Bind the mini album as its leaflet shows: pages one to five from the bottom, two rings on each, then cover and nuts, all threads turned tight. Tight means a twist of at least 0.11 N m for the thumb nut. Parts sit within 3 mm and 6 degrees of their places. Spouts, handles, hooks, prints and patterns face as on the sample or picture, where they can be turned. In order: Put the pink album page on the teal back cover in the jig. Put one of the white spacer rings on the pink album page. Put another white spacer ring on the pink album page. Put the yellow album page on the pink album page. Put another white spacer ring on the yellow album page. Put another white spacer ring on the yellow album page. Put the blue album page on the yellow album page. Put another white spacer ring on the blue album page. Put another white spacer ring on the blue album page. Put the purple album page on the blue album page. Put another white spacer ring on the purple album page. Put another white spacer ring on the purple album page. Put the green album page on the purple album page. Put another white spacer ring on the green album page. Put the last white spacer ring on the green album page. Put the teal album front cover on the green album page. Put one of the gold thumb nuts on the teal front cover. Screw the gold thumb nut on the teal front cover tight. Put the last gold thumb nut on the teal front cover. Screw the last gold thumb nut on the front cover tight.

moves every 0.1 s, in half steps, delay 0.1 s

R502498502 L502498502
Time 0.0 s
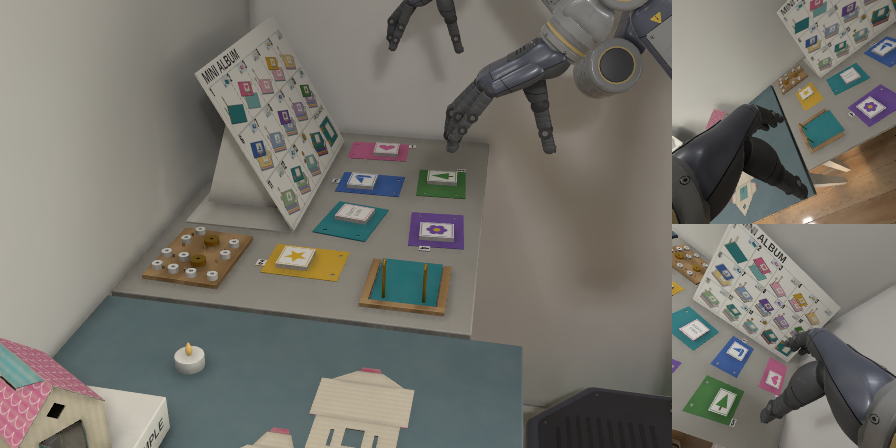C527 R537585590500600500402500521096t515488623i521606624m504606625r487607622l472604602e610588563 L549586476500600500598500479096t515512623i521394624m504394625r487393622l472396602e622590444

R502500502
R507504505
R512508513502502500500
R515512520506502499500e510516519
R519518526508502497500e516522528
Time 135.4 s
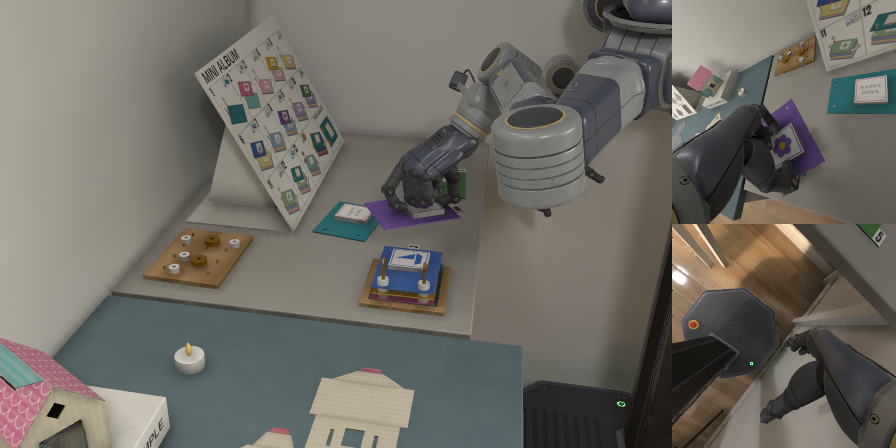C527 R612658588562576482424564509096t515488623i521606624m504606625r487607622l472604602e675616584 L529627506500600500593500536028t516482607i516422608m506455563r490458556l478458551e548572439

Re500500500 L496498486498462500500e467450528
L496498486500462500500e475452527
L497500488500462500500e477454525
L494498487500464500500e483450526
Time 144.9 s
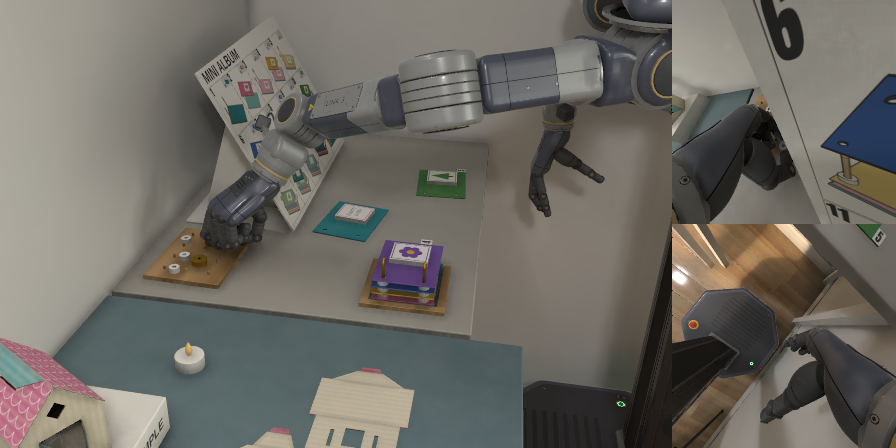C527 R612658588562576482424564508096t515488623i521606624m504606625r487607622l472604602e675616584 L456647515498600504590500544005t517468607i518440608m506457574r490460566l478461560e528567467

Lt501498498i501503498m500500498r500500498l501500498
Lt501496497i501505497m500500497r500500497l501500497
Lt501495497m500500497
Lt501494498i501506498m500500497r500500497l501500497
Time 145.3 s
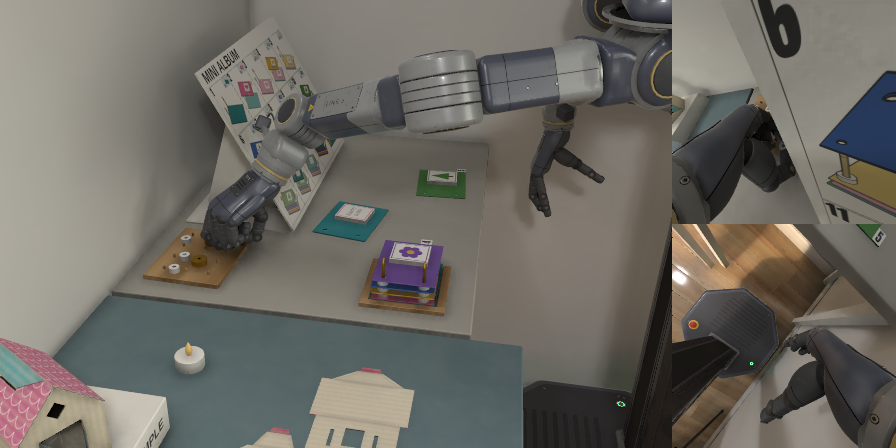C527 R612658588562576482424564508096t515488623i521606624m504606625r487607622l472604602e675616584 L456648515498600504590500544003t518467605i518441607m506456572r490460564l479461557e528567467

Lm500500497r500500497
Lm500500497l500500498
Lm500500497r500500497l500500498
Lm500500497l500500498
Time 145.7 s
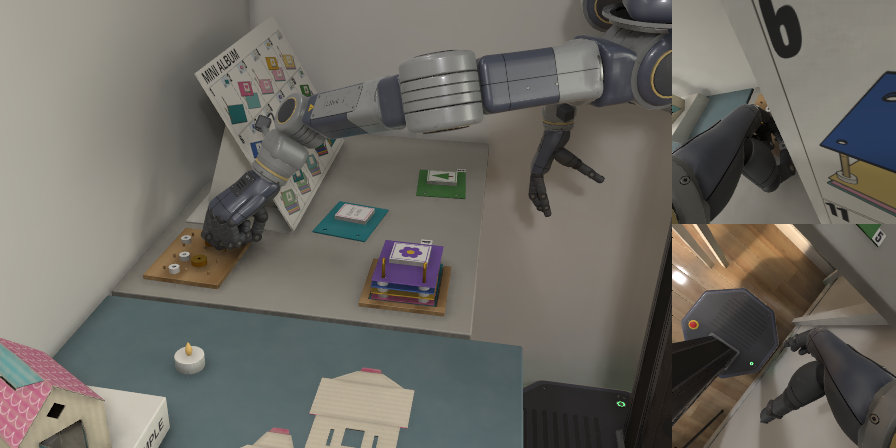C527 R612658588562576482424564508096t515488623i521606624m504606625r487607622l472604602e675616584 L456648515498600504590500544003t518467606i519441608m506456568r490460561l479460555e528567467

hold
Lm500500497r500499497l500499498e505524491
Le510552485
L502500500e514566484
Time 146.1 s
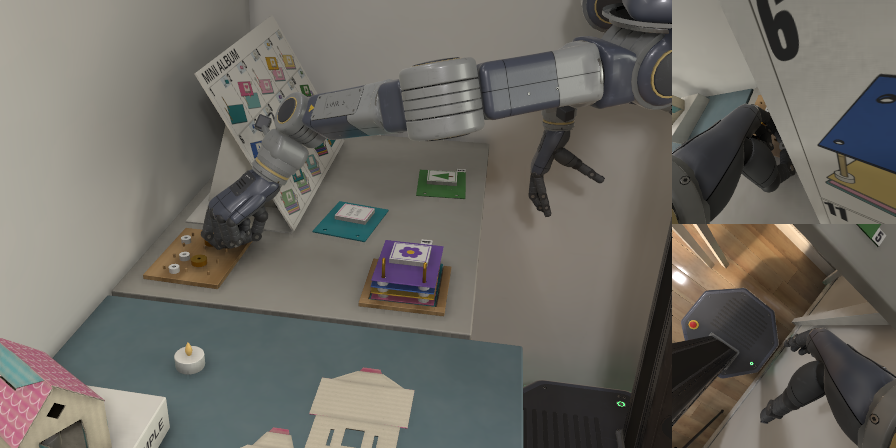C527 R612658588562576482424564508096t515488623i521606624m504606625r487607622l472604602e675615584 L456648515498600504590500544003t518467606i519441608m506456565r491459557l479460552e529573465

Li501506497m500499498r499499499l500499499e515566490
Le516564496
Le518566502
Lr500499499l500499499e519564506
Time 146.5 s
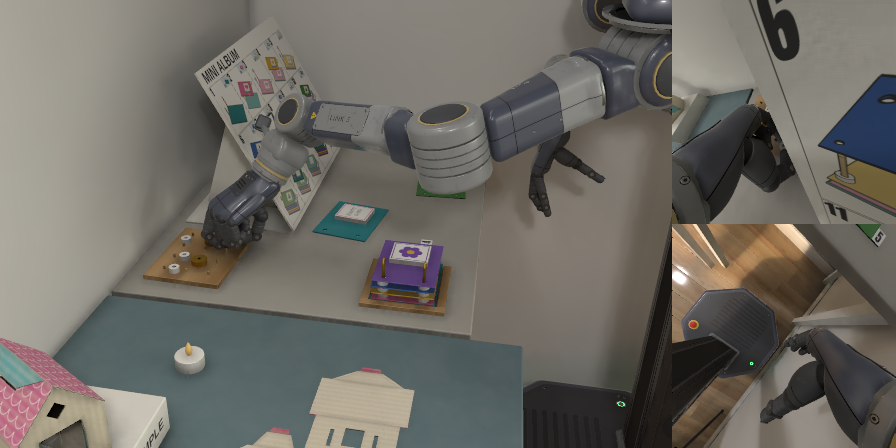C527 R612658588562576482424564509096t515488623i521606624m504606625r487607622l472604602e675616584 L456648515498600504590500544003t518467606i519441608m506455563r490458557l478459552e532587464

Le520564512
Le520562518
Le521560522
Le517546520
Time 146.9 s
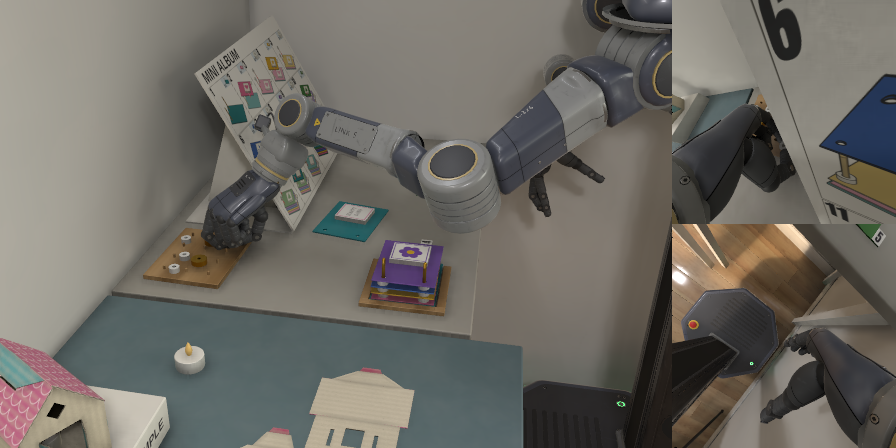C527 R612658588562576482424564508096t515488623i521606624m504606625r487607622l472604602e675616584 L456648515498600504590500544003t518467606i519441608m506455563r490458556l478458551e537601468

hold
hold
L502496500
L502484500
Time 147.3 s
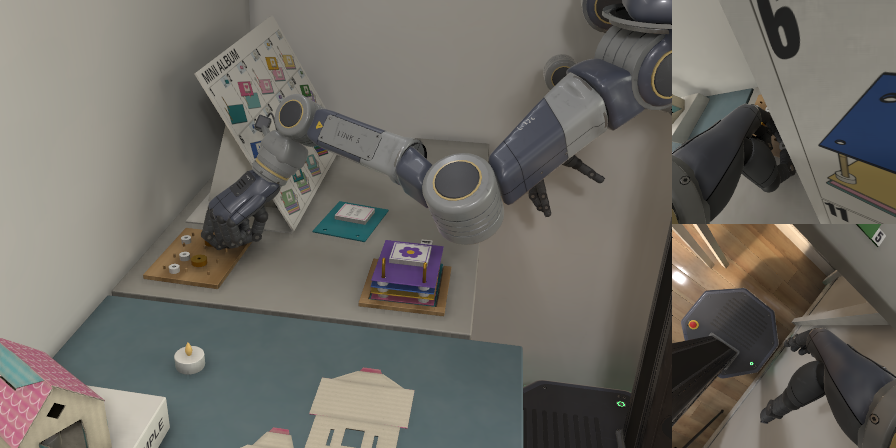C527 R612658588562576482424564508096t515488623i521606624m504606625r487607622l472604602e675616584 L456647515498600504590500544003t518467606i519441608m506455563r490458556l478458551e538603469

L502466500
L502440500
L508422499
L531426486
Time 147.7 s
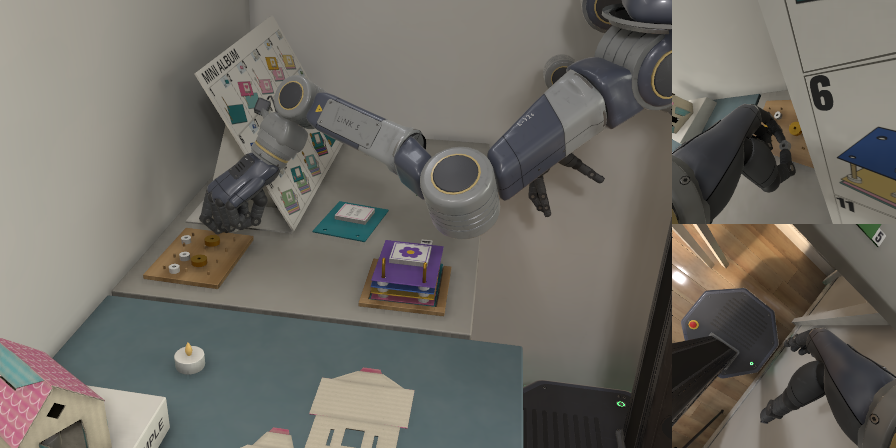C527 R612658588562576482424564508096t515488623i521606624m504606625r487607622l472604602e675616584 L457636514498600504590500544003t518467606i519441608m506455563r490458556l478458551e536600468

L557440471500498500500e517492458
L579464458500496500500e536510445
L595486452500494500500e549526443
L601498449e560534446
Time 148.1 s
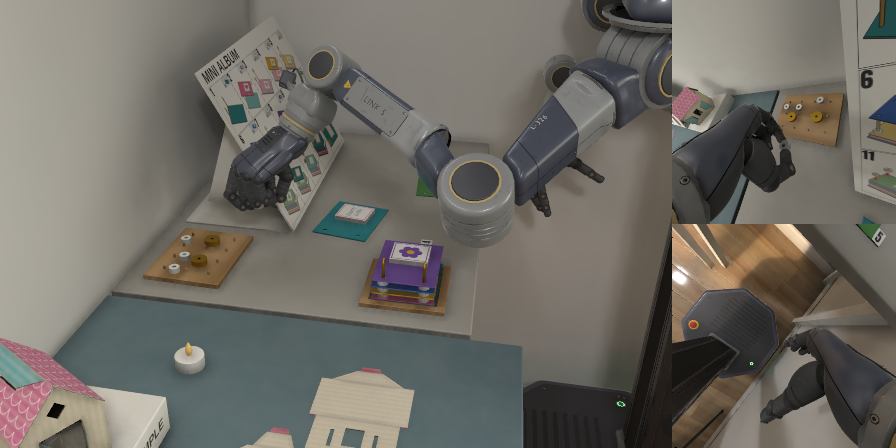C527 R612658588563576482424564508096t515488623i521606624m504606625r487607622l472604602e675616584 L473627506497600504589501546003t518467606i519441608m506455563r490458556l478458551e543602457

L601500449500496498500e564532450
L601500449500494498500e569530453
L601498449500494498500e575530456
L602498449500496498500e580528462
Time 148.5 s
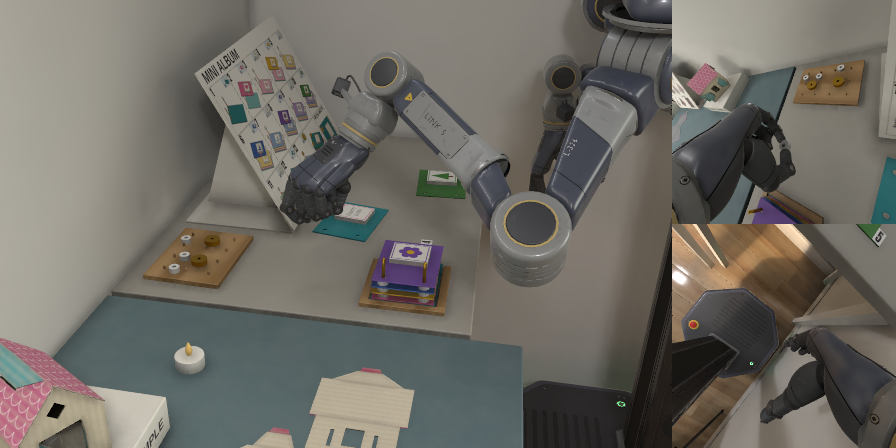C527 R612658588562576482424564508096t515488623i521606624m504606625r487607622l472604602e675616584 L494627495497600504587501550003t518467606i519441608m506455563r490458556l478458551e559609447

L602500449500496498500e586528465
L601500449500494498500e593524468
L599500449500494498500e601522473
L593500454500496498500e604518481
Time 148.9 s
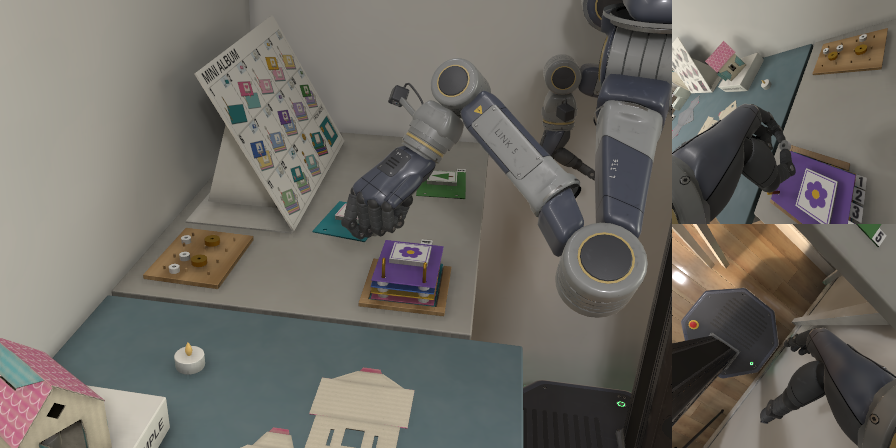C527 R612658588562576482424564509096t515488623i521606624m504606625r487607622l472604602e674616584 L516627483497600504585500553003t518467606i519441608m506455563r490458556l478458551e580614440

L582502462500496498500e599514490
L553510475e578510498
L525518489e551508502
L508514497e524504501
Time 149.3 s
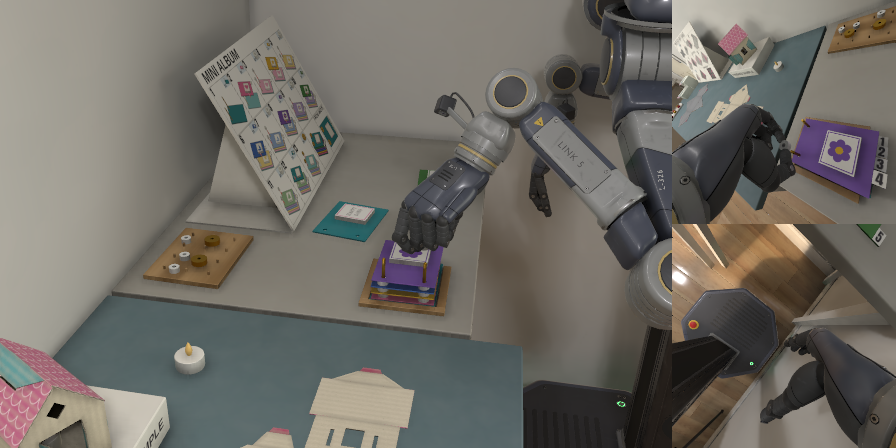C527 R612658588562576482424564509096t515488623i521606624m504606625r487607622l472604602e675616584 L528629477497600504584500554003t518467606i519441608m506455563r490458556l478458551e597616439

L502506500e508502499
hold
hold
L502506500
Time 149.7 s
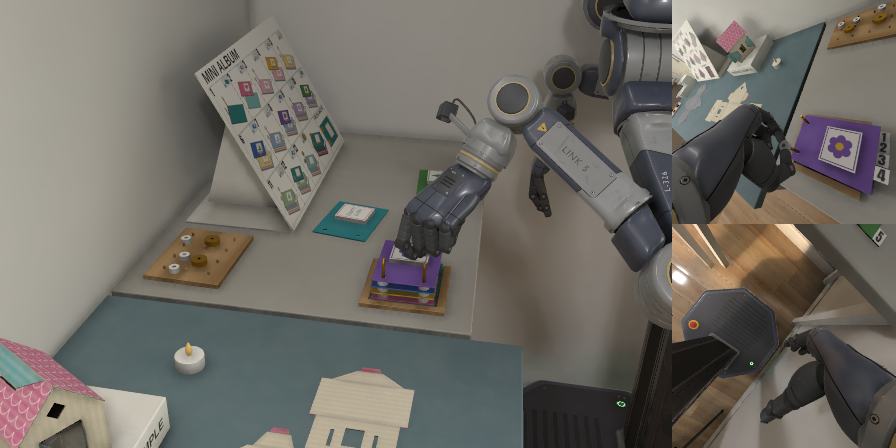C527 R612658588562576482424564509096t515488623i521606624m504606625r487607622l472604602e675616584 L528630477498600504584500554003t518467606i519441608m506455563r490458556l478458551e598617439

L502514498
L500516500
L500512500
L500508500
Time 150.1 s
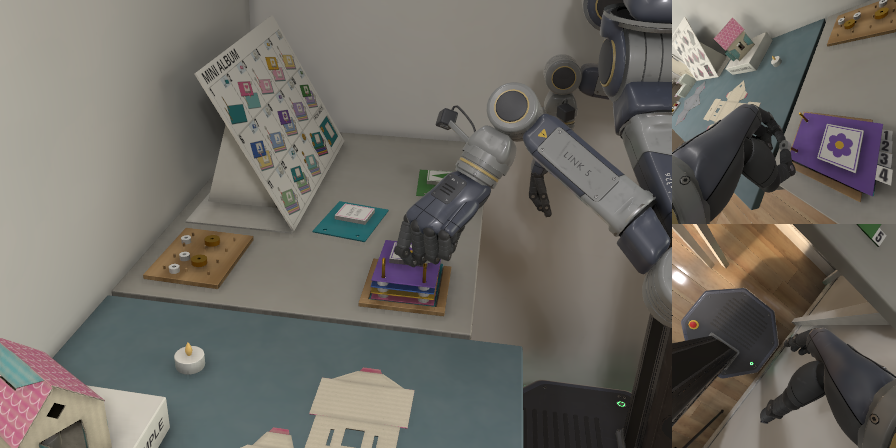C527 R612658588562576482424564509096t515488623i521606624m504606625r487607622l472604602e675616584 L528633477498600504584500554003t518467606i519441608m506455563r490458556l478458551e601617439

L500506502
L502504502
L502502500
hold
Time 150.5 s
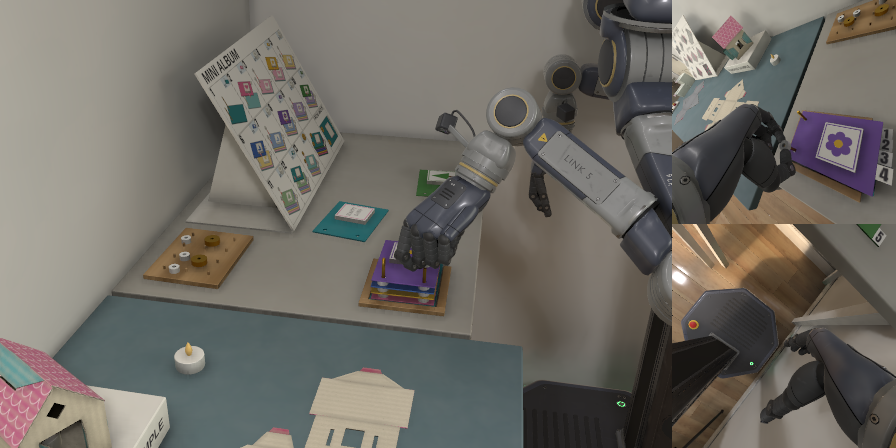C527 R612658588562576482424564509096t515488623i521606624m504606625r487607622l472604602e675616584 L528634477498600504584500554003t518467606i519441608m506455563r490458556l478458551e602617440

hold
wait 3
L498498502
hold
hold
